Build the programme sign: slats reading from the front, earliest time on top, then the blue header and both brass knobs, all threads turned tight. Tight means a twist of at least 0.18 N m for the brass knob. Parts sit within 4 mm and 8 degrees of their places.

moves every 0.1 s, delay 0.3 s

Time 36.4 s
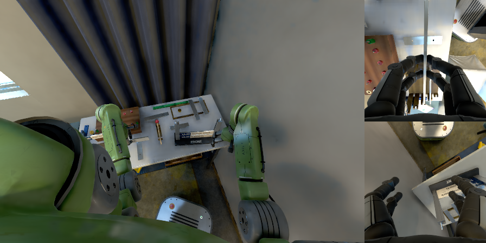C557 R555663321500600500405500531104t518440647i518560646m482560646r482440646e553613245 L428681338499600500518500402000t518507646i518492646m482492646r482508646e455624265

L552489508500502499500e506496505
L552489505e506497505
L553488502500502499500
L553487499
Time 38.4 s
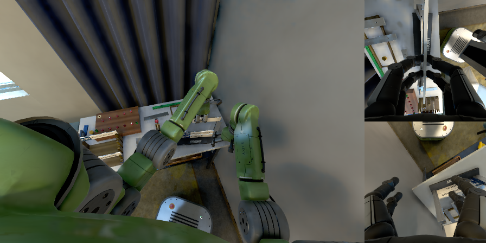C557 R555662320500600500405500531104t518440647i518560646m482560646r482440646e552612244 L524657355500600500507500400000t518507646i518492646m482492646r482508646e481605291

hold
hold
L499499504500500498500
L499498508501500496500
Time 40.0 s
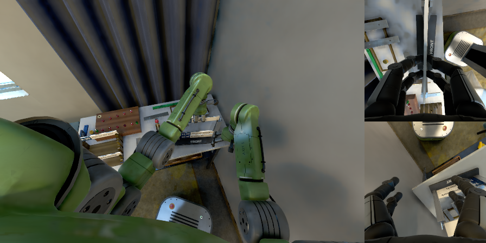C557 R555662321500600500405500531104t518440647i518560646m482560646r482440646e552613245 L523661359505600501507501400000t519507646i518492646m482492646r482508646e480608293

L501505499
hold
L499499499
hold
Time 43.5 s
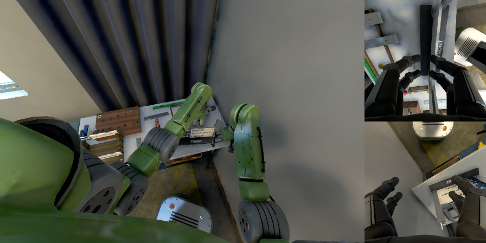C557 R555662321500600500405500531104t518440647i518560646m482560646r482440646e552613245 L523680369500600501507501400016t519516646i518484647m482484647r482515646e484610302

L447500494501498500500
L446498486
L447499484500499500500
L448500486500498500500
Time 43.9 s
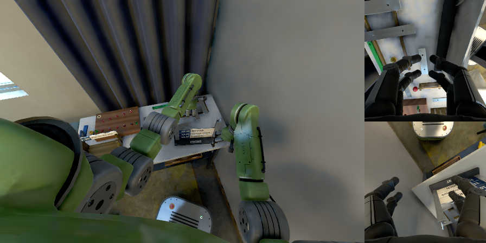C557 R554662320500600500405500531104t518440647i518560646m482560646r482440646e552612243 L509681381500600500511500401016t519516646i518484647m482484647r482515646e480607309

L448501487
L449500487499498501500
L448500486
L447499485500498501500
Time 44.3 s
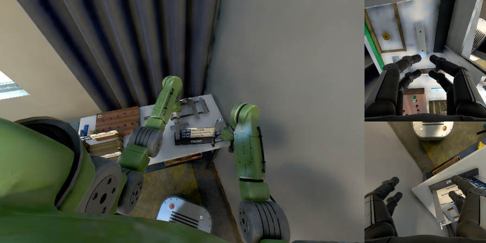C557 R555662321500600500405500531104t518440647i518560646m482560646r482440646e553612245 L487680377501600501513501401016t519516646i518484647m482484647r482515646e469614301

L448499485
L448499485500499500500
L448500486500498500500
L448499487500498501500
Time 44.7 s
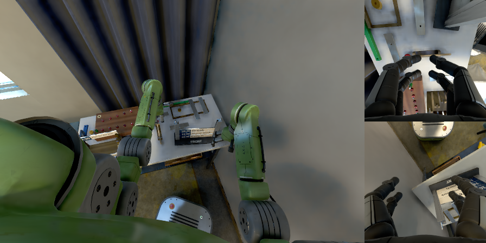C557 R555662320500600500405500531104t518440647i518560646m482560646r482440646e552612244 L464680371500600500515500401016t519516646i518484647m482484647r482515646e460617293

L449499486
L448499486499499501500
L448500485499498501500
L449499485500498501500
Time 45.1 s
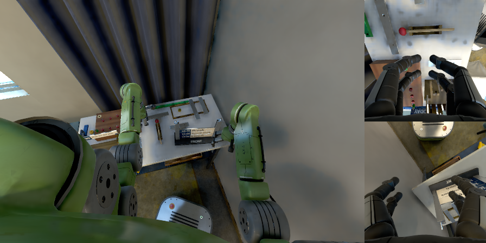C557 R555662321500600500405500531104t518440647i518560646m482560646r482440646e553612245 L441680365501600501518501402016t519516646i518484647m482484647r482515646e453619289

L448499486500498501500
L448498486
L449499486500499501500
L449499486500498501500
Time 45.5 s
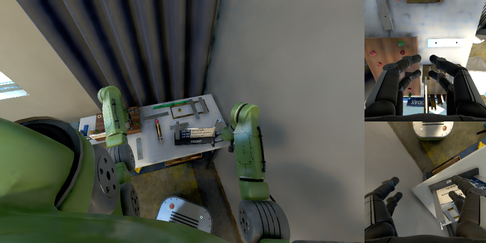C557 R555662321500600500405500531104t518440647i518560646m482560646r482440646e553612245 L419681359501600500520500402016t519516646i518484647m482484647r482515646e446619287

L451499487
L457499488500499501500
L474498492500499501500
L492498496
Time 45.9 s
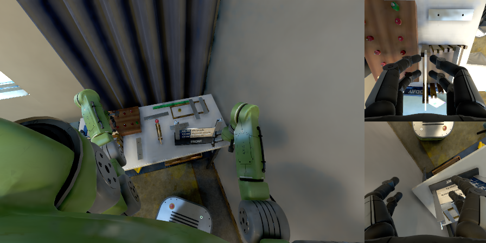C557 R555662321500600500405500531104t518440647i518560646m482560646r482440646e553612245 L396680354500600500522500402016t519516646i518484647m482484647r482515646e437618289

hold
hold
hold
hold
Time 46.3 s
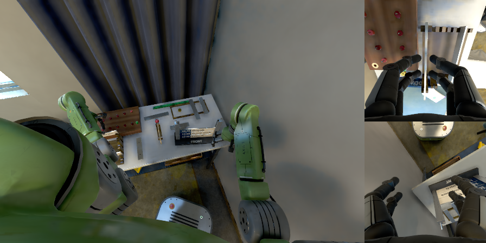C557 R555662321500600500405500531104t518440647i518560646m482560646r482440646e553612245 L384680351500600500524500403016t519516646i518484647m482484647r482515646e432616290

L491503496
L482506494
L482509494
L487511495
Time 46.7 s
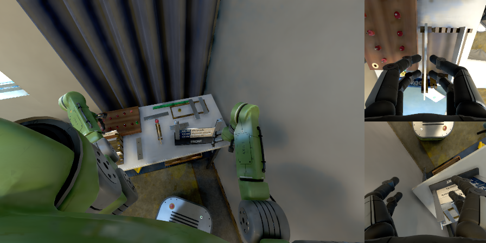C557 R555662321500600500405500531104t518440647i518560646m482560646r482440646e553612245 L384680351500600500523500403016t519516646i518484647m482484647r482515646e432616290

L492513497
L496512498
L499507498
hold
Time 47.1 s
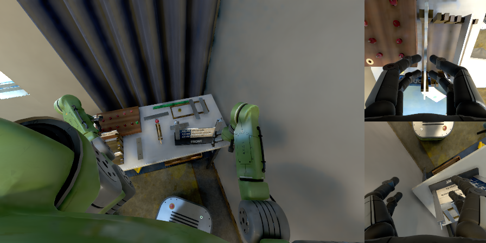C557 R555662321500600500405500531104t518440647i518560646m482560646r482440646e553612245 L377685349500600499523499403016t519516646i518484647m482484647r482515646e428616291

hold
Lt500498500i500503500m500503500r500498500
Lt500495500i500505500m500505500r500496500
Lm500505500
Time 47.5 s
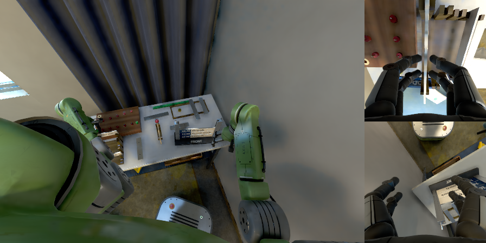C557 R555662321500600500405500531104t518440647i518560646m482560646r482440646e553612245 L376688348500600500524500403016t519516646i518484647m482484647r482515646e427617291

Lt500495500i500505500m500505500r500496500
Lt500496500i500505500m500506500r500496500
Lt500496500i500505500m500505500r500496500
Lt500501500i500501500m500501500r500496501
Lt500496498i500505497m500506497r500496498
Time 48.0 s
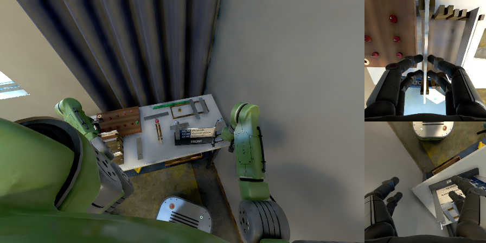C557 R555662321500600500405500531104t518440647i518560646m482560646r482440646e553612245 L376688348500600500524500403006t519511646i518489647m482489647r482512646e427617291

Lt500490495i500514493m500514493r500488494
Lt500484493i500522489m500522488r500480489
Lt500484492i500522488m500523487r500479488
Lr500479489
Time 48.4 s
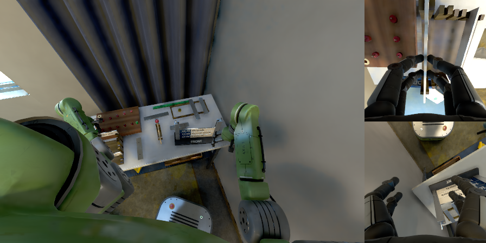C557 R555662321500600500405500531104t518440647i518560646m482560646r482440646e553612245 L376688349500600500523500403004t519510647i518490647m482491647r482510647e427617291

Lm500522488
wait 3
L501481499
L501463499
L501451499
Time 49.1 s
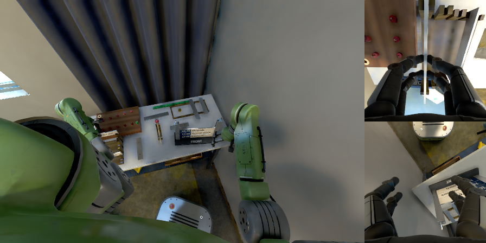C557 R555662321500600500405500531104t518440647i518560646m482560646r482440646e553612245 L376688348500600500523500403000t519508646i518492646m482492646r482508646e427617291

L504448498
L517453500
L532464501500501499500
L545477501
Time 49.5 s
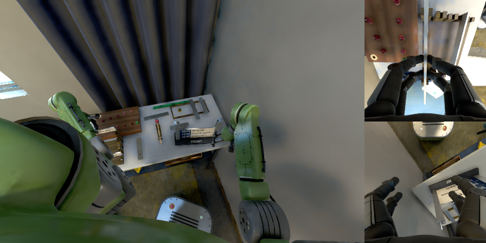C557 R555662321500600500405500531104t518440647i518560646m482560646r482440646e553612244 L376676348499600500523500403000t519508646i518492646m482492646r482508646e428613290

L553487502500502499500
L556492502
L556493502499502499500
L556493502499502499500
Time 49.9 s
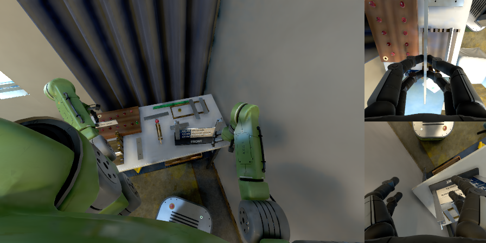C557 R555662321500600500405500531104t518440647i518560646m482560646r482440646e553612245 L388660349499600501523501403000t519508646i518492646m482492646r482508646e434609288

L555493502500502499500
L556493502500502499500
L556493502
L556492502500501499500
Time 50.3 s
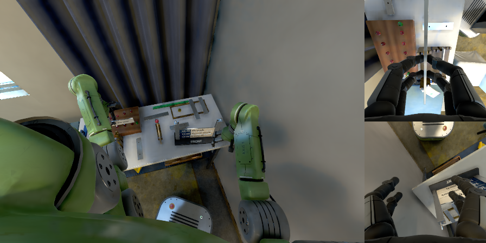C557 R555662321500600500405500531104t518440647i518560646m482560646r482440646e553612245 L411657351499600500520500402000t519508646i518492646m482492646r482508646e445608283

L556493502500502499500
L556493502
L556493501500502499500
L555493501500502499500
